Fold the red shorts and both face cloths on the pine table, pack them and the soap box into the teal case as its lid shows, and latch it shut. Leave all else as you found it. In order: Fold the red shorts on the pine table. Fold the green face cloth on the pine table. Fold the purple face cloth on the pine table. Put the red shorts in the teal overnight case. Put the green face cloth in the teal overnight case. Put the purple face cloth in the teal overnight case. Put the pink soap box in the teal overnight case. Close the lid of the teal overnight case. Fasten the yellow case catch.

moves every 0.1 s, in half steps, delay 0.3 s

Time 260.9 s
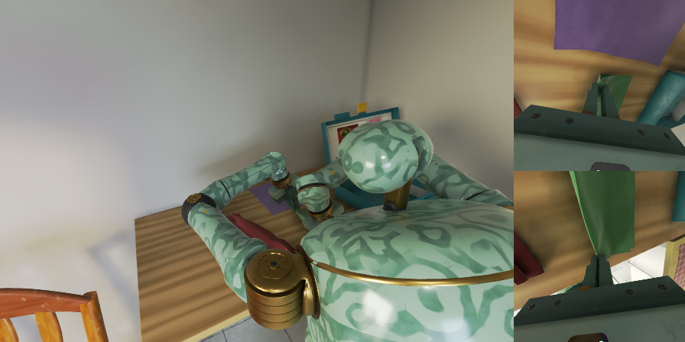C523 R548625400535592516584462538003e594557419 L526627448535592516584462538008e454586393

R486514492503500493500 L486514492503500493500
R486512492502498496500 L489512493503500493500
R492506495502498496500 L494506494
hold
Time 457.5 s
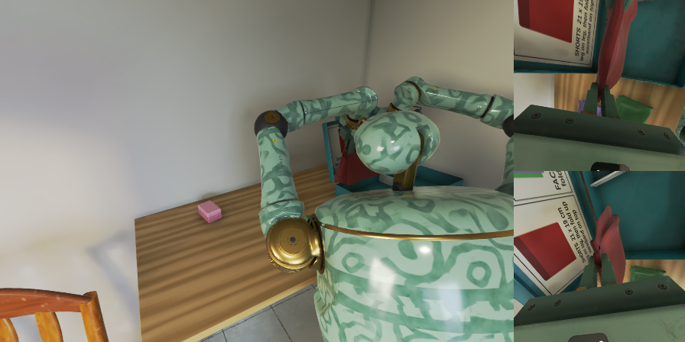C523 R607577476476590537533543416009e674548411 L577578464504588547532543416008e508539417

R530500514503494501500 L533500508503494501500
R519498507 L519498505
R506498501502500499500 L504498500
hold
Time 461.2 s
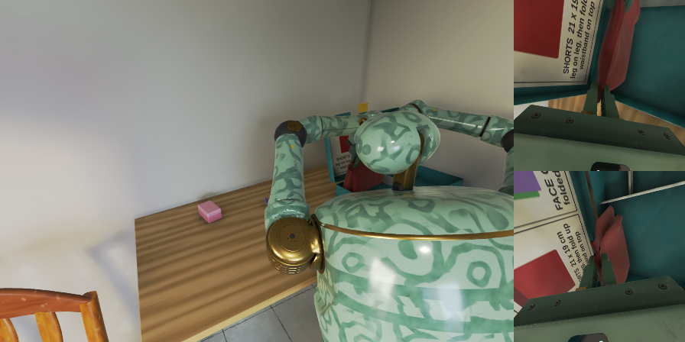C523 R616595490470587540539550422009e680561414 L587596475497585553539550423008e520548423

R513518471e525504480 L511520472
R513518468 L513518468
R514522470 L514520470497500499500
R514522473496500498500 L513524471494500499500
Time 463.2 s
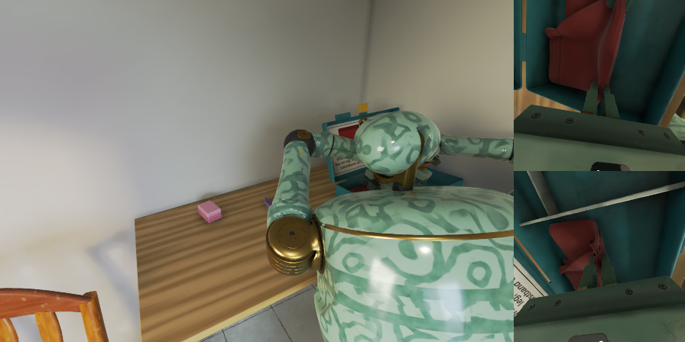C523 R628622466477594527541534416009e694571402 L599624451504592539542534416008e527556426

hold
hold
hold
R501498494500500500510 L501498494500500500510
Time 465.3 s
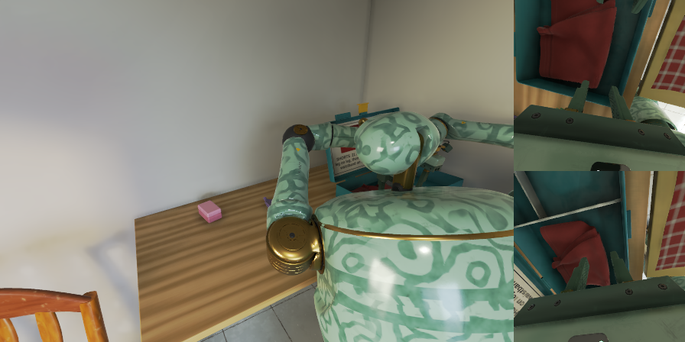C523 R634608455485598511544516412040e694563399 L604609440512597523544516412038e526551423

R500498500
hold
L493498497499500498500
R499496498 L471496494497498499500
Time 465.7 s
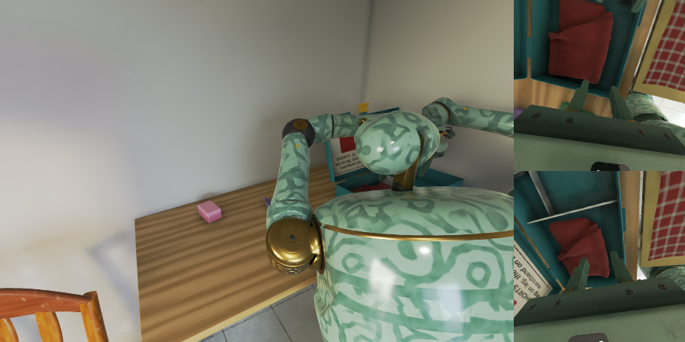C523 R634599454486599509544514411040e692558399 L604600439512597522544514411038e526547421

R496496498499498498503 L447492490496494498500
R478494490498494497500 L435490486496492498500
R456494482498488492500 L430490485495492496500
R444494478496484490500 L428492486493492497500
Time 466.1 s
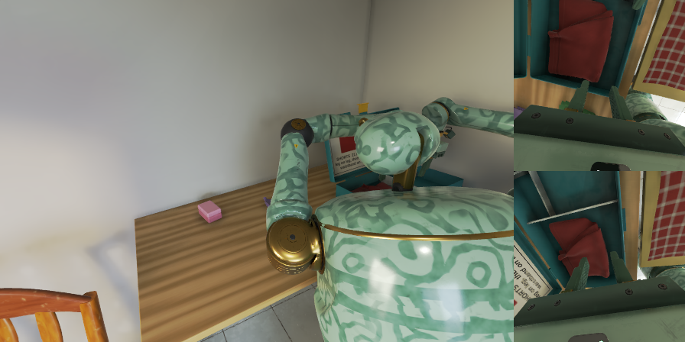C523 R634598454486599509544514411040e691558399 L602599439513597521545513412038e523546421

R439492477495482489505 L427492484493494497500
R436492476494482490500 L427492484494492499500
R433492475494480490500 L424492483494492499500
R433494475496476490500 L421494483493492497500
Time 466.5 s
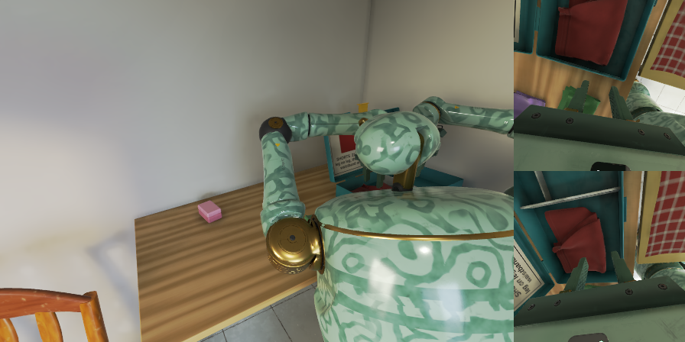C523 R628597452489599507550511414043e686554403 L589598437514597519550510414038e507544421

R433496478498474492504 L420496484493492497500
R433498478498474497500 L420496484492490498500
R433500478499472498500 L420498484494490499500
R431502479500470500500 L419498482497488499500
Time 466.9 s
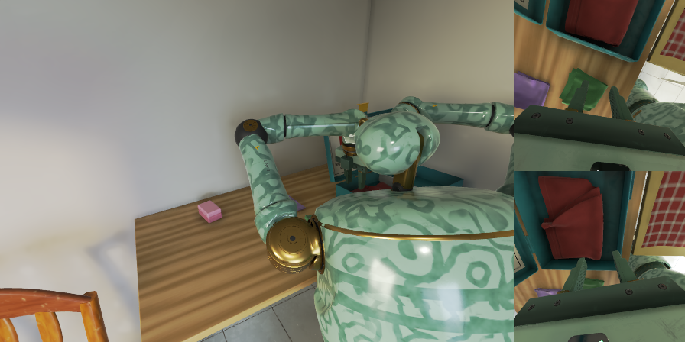C523 R612596446498600501565502424048e675548410 L571596433516597516555504417038e490544417

R429502480499470503503 L415498484501486497500
R431504479499470503500 L416500486503486498500
R431506479500470500500 L418500485503486498500e427530453
R431506479500468500500 L418498485503486498500e427538451
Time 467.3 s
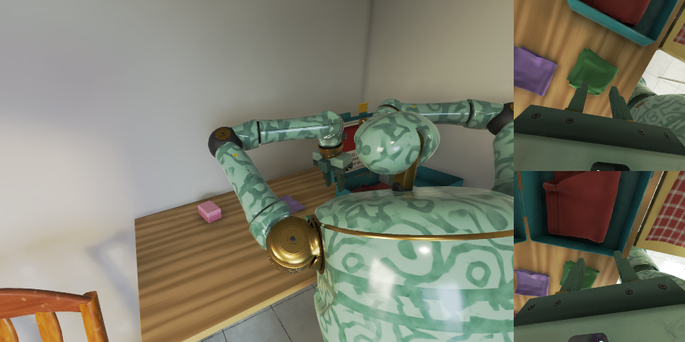C523 R597596442501600500580500439052e664546416 L553596429517598514562500421038e473547410

R431506479500468500500 L414500487503484498500
R435510481501468502500 L416500486502484499500
R437510482499468503503 L418500485502486499500
R440512483498470501500 L418500485503486498500e447552436
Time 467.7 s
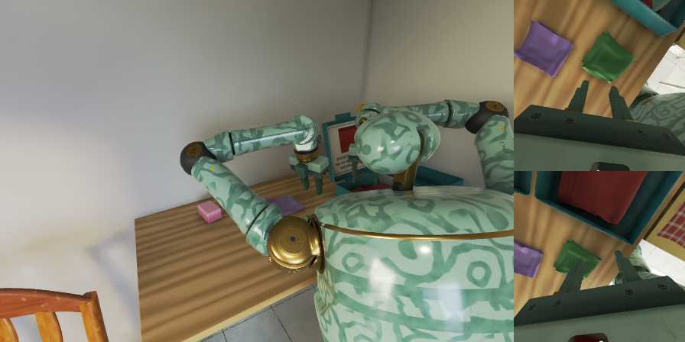C523 R581597437500600500591500460055e651545421 L535596426518596519569501428038e456553400

R441514484500470500500 L418500485503486498500e452562440
R444516485501470502500 L418502485502486499500
R448516485501470502500 L419502486502484499500
R452518487500472500500 L422502487504484500500
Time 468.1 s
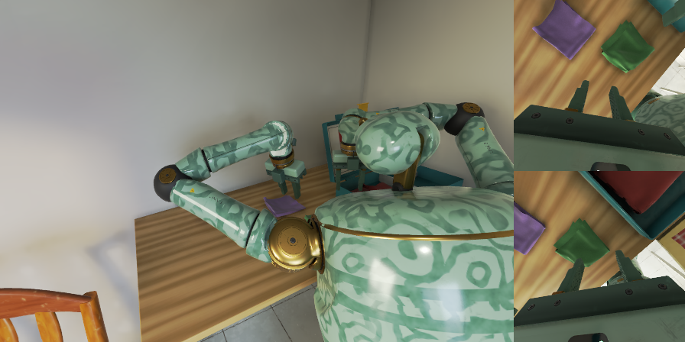C523 R568600434500600500598500483058e639545424 L517596423518596523577501436038e442563385

R456518489500472500500 L423502486504486500500
R459520490501474502500 L423502486503488498500
R461520491501476502500 L424502488502486499500
R465520493500476500500 L426504487502486499500
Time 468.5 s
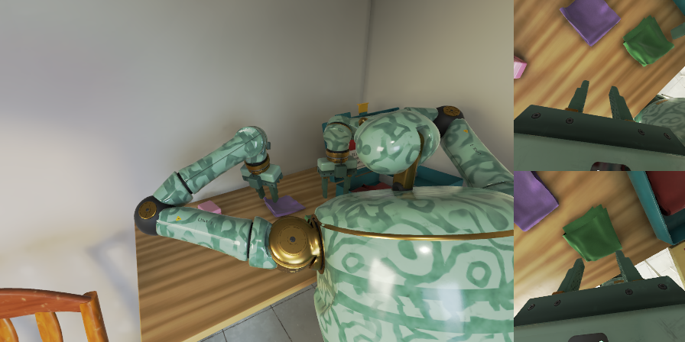C523 R556604431500600500600500505058e627547425 L500596420517594528584501445038e435575370

R469520495500478500500 L429504487503488498500
R474520495501480502500 L432504488503488498500
R478516495501482502500e488508500 L439504488502488499500e504522453
R488510496500488500500e488506500 L463502492
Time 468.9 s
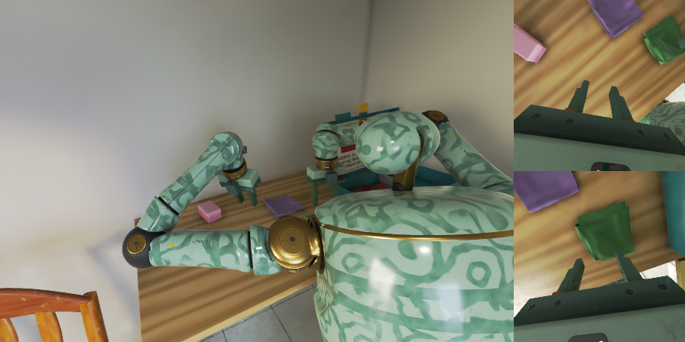C523 R547608429500600500597500524058e619550426 L484597417516594531588500453038e432586357

L486500497
hold
hold
hold
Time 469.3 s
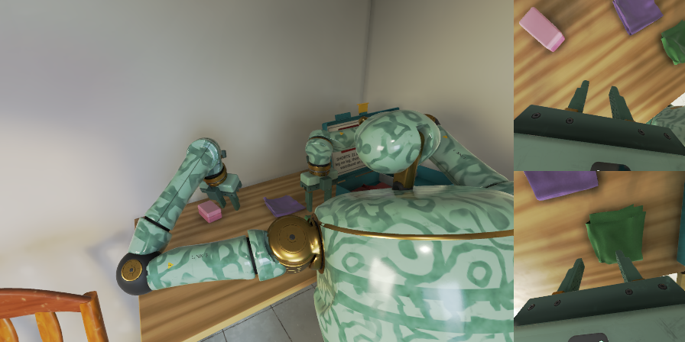C523 R542612428500600500593500537058e614552426 L471598415516593534592499460038e433591347

hold
hold
hold
L502498499
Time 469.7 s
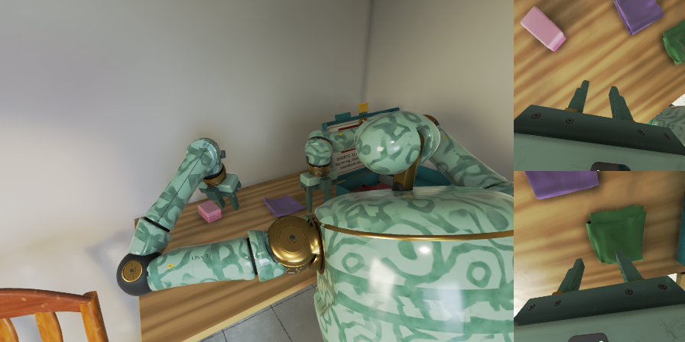C523 R543612428500600500593500537058e614552426 L471598415515593534592500460038e433592348

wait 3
R498510501502498499500
R498524504502498496496
R498534504501498494500
R498538504501496494500
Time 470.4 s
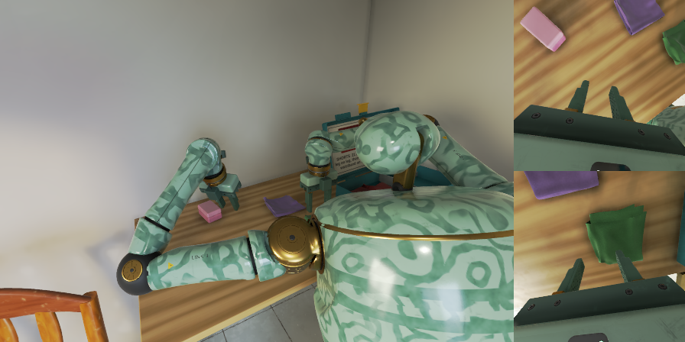C523 R542612428500600500593500537058e614552426 L471598415515593534592500460038e433591348

R499540503503494493500
R501542502503496493500
R501540502502496496500
R501538502502498496497
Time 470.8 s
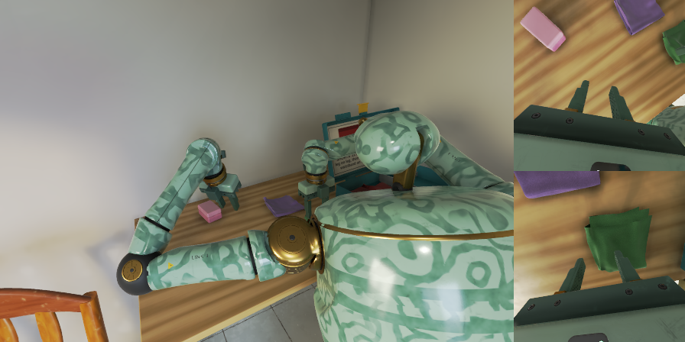C523 R542620430504600502592495539054e611555427 L471598415515593534592500460038e433591348

R502536499502498499497
R502530499
R502516499500500500500
hold
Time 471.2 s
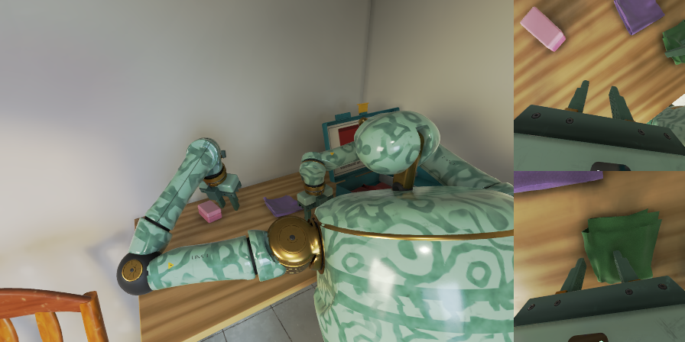C523 R542629430508600503591491541051e608559428 L471598415515593534592500460038e433591348

hold
R503504501502500499493
R504504500502500499485
R506504501
R507504503499500498490
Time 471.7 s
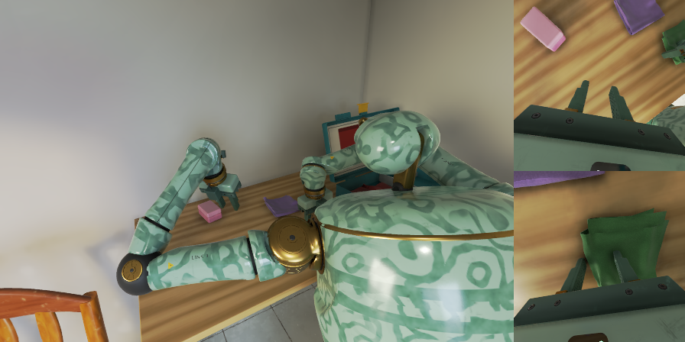C523 R542632430507600503591492541051e608561428 L471598415515593534592500460038e433591348

R508504502499500498490
R508502502502500499493
hold
R507502503499500498490
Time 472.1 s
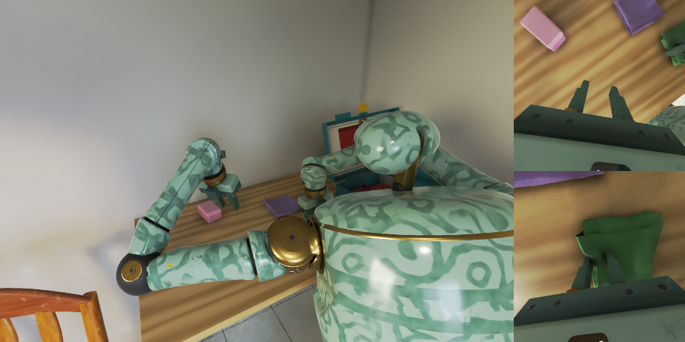C523 R542632430507600503591492542027e609561429 L471598415515593534592500460038e433591348

R506504501499500498492
R506504501
R503504501500500500493
R503504501500500500494
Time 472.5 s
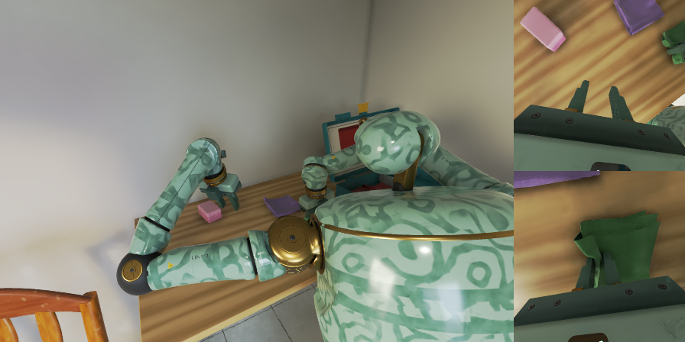C523 R544632431508600504591491541017e610561429 L471598415515593534592500460038e433591348

R502504499
hold
hold
hold
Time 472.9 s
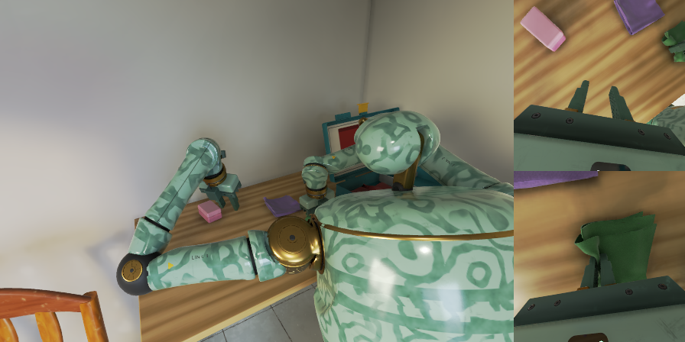C523 R544632431508600504591491542007e610561429 L471598415515593534592500460038e433591348

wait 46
R503488498498502501500
R506472499
R507462500499502503490
R506456499
R509452499499504503500
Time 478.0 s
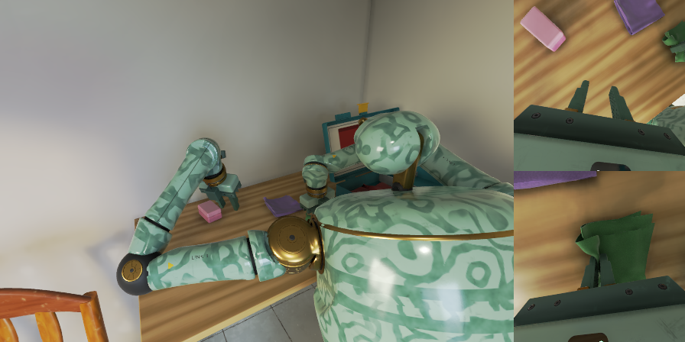C523 R544630431508600503591492541006e610560429 L471598415515593534592500460038e433591348

R510452501
R515450502499506503500
R519450505498508504500
R522450505498508504500
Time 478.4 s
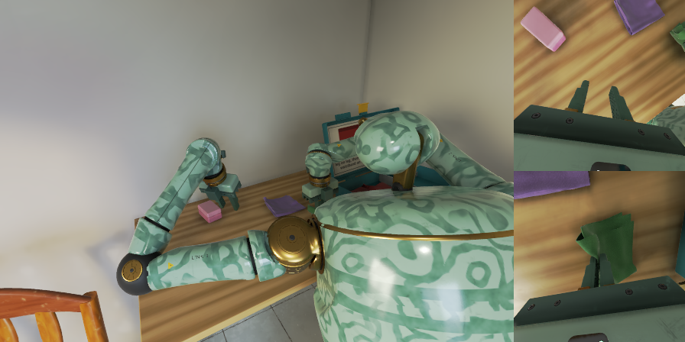C523 R546622431506600503592493539005e614555428 L471598415515593534592500460038e433591348

R525450506498508504500
R526450505498510504500
R528450507498510504500
R525454506499514503500
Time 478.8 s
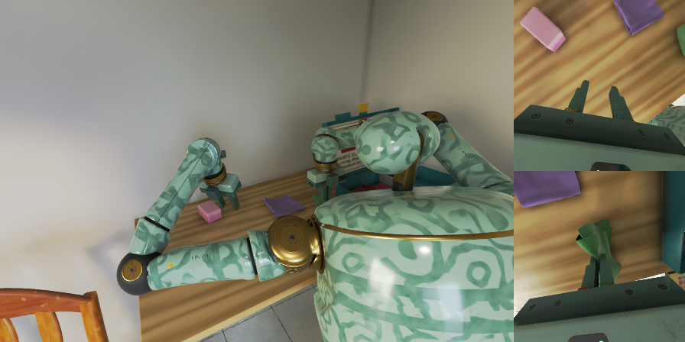C523 R550610432503600502594497534005e620550426 L471598415515593534592500460038e433591348

R522460505501518502500
R521464504503520501500
R519466505504520500500
R517470504504522500500
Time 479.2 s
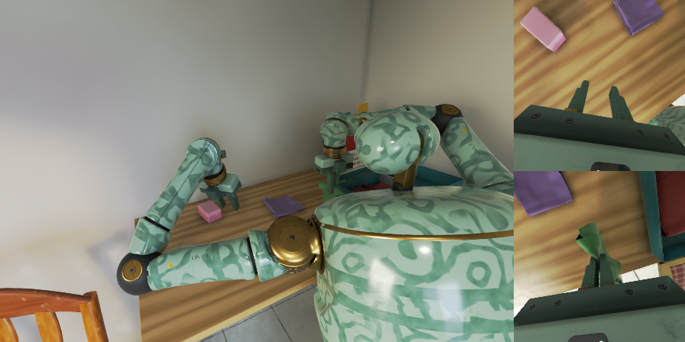C523 R556600434500600500597500525005e627545424 L471598415515593534592500460038e433591348

R517474504504522500500
R515476502503518501500
R513478502503518501500
R511482503503518501500
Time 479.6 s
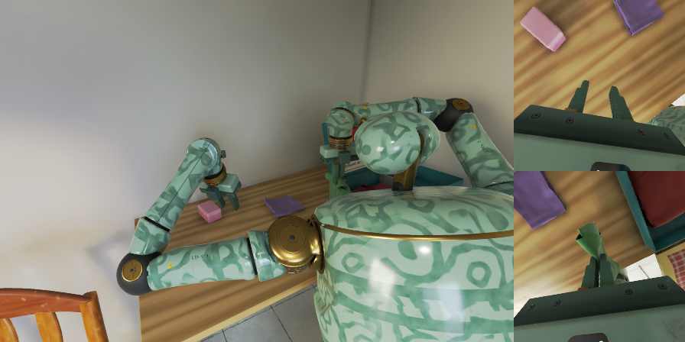C523 R560593435500600503600500510005e631541421 L471598415515593534592500460038e433591348

R510486501504516500500
R510488501504514500500
R507490500503514501500
R504494500
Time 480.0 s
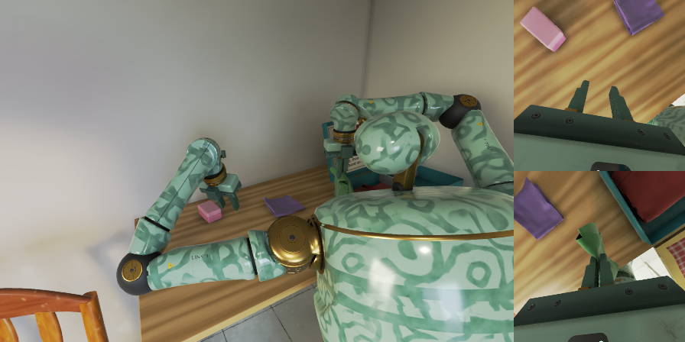C523 R562589435500600505600500498005e633539420 L471598415515593534592500460038e433591348

hold
hold
hold
R523498503500508500500
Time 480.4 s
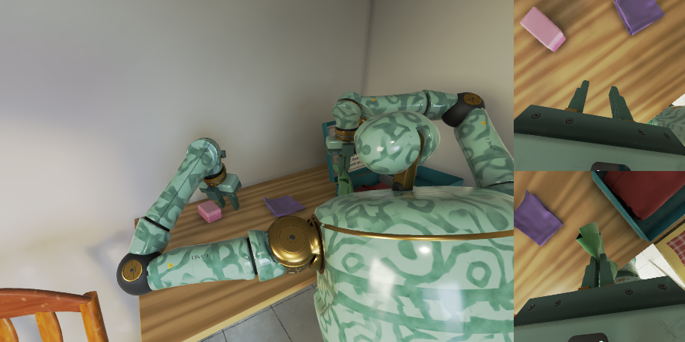C523 R564587436501600507599500489005e634538418 L471598415515593534592500460038e433591348

R545496508500514500500
R557494509498516501500
R559494508497518499500
R564494508497518499500
R567494510500520500500
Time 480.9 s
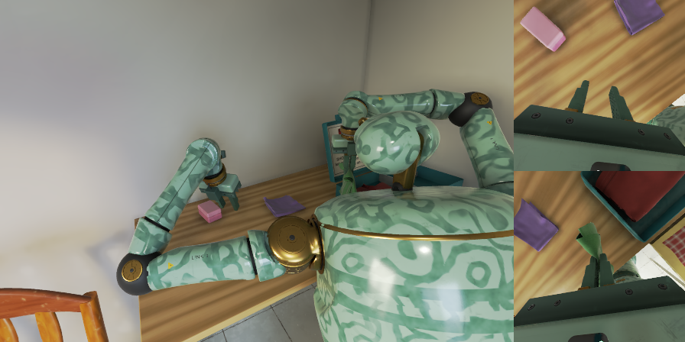C523 R570587437501600507598501483005e639537418 L471598415515593534592500460038e433591348

R572494510500522500500e559514492
R575494511497522499500e560522494
R577496511497522499500
R577496511499522498500
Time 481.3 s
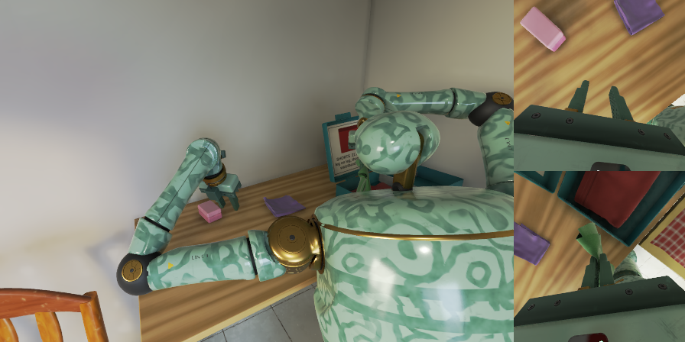C523 R584586439501600506595501468005e651538416 L471598415515593534592500460038e433591348

R581494509499524498500e557516479
R582496511497524499500e558524481
R584500512497522499500
R586500510499518498500e553524475
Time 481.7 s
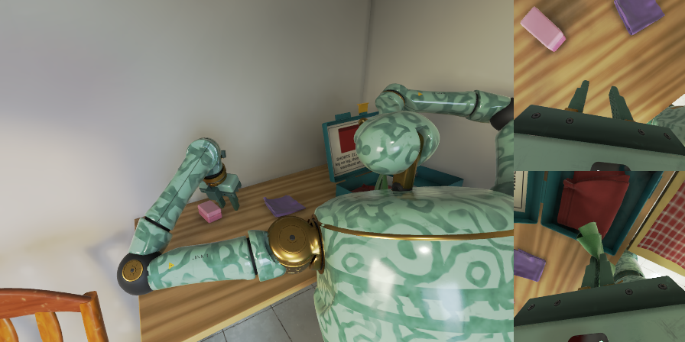C523 R601585442501600504588501453005e664542413 L471598415515593534592500460038e433592348

R586498506499516498500e552526473
R588500505496516498500
R588500505496516498500
R586500503496516498500
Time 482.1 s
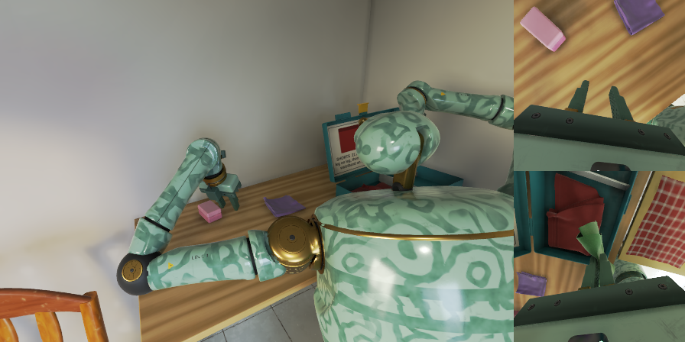C523 R620585444501600502580500440005e677547408 L471598415515593534592500460038e433591348

R586502503496516498500
R586502506499516498500e531522474
R582502508499516498500e528520473
R581502509496516498500e522514475
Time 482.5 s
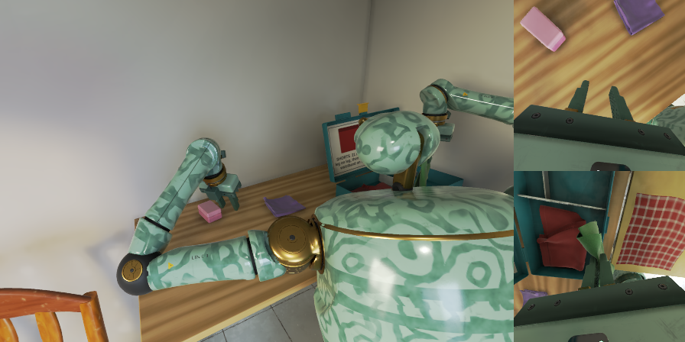C523 R638585445502600499572498431005e687551400 L471598415515593534592500460038e433591348

R577502511496516498500
R575504515498516497500
R573506519497514495500
R566510520492510495500
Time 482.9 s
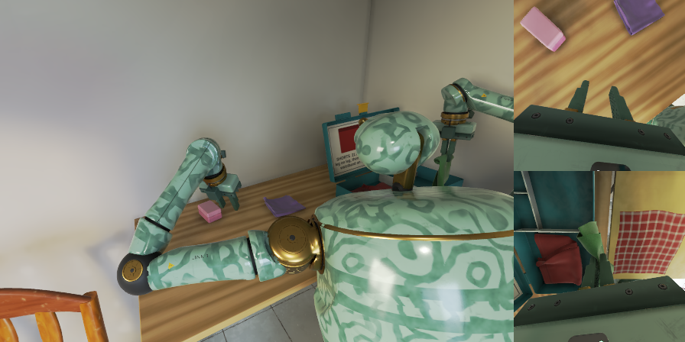C523 R656586447502600497564496423005e693555394 L471598415515593534592500460038e433592348

R556520522490504495500
R549528522490500492500
R541532522490500492500
R535530519491500494500
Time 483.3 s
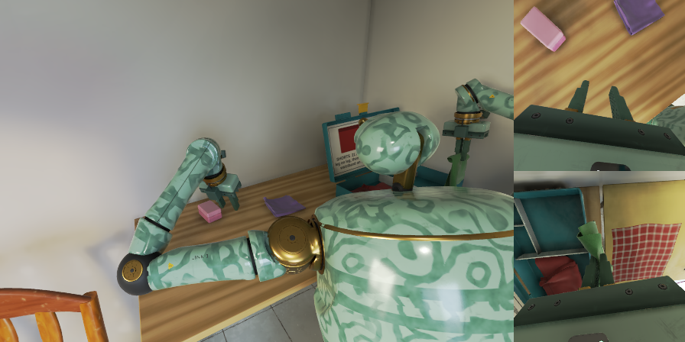C523 R671589451503600492556492418005e695556392 L471598415515593534592500460038e433592348

R521518511495500496500
R507504503
hold
hold
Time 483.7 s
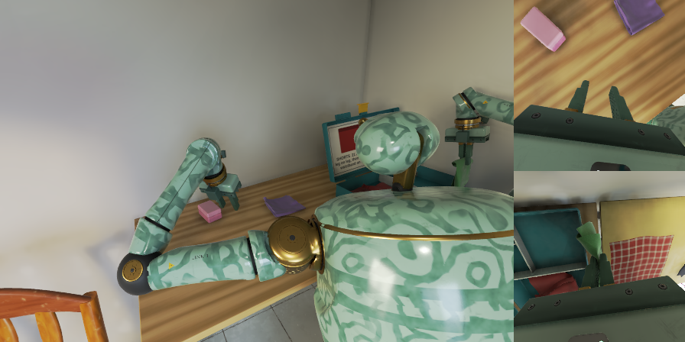C523 R679595456507599485556483419005e693556396 L471598415515593534592500460038e433592348

hold
hold
R497504507496500498500
R493510516491500496500
R490514522490500495500
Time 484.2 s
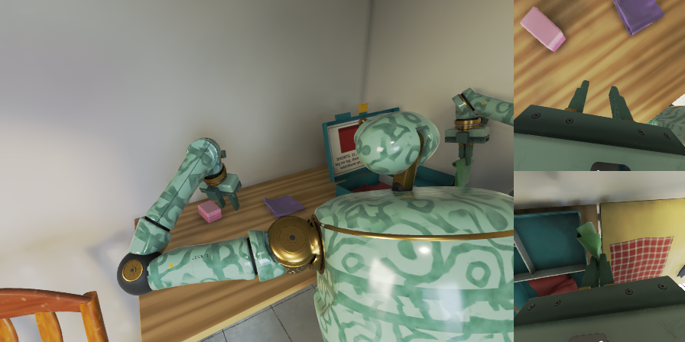C523 R679595456508599485556483419005e693556396 L471598415515593534592500460038e433592348

R491514524490500495500
R491514524490500495500
R488514526491500494500
R486516530492500495500
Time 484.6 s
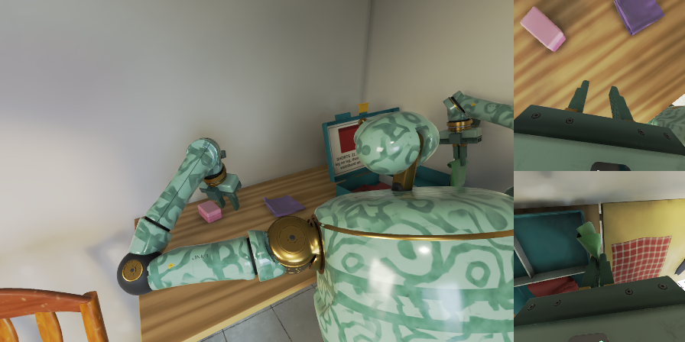C523 R678597459510597479555477420005e689555401 L471598415515593534592500460038e433592348

R486516530492500495500
R486516530492500495500
R484516531493500497500
R482518532496500498500
